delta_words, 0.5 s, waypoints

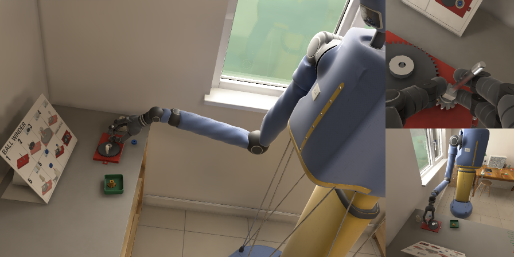R -240 1179 1395, -79 62 0, -26 -33 91, 8, tips 0 -15 177, 15 14 177, -15 18 178. Base. Camera 1237, 9 61 79, 99 -14 0

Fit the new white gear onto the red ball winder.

R down 6 close 1t500501500i500500500m500498499 B500500500
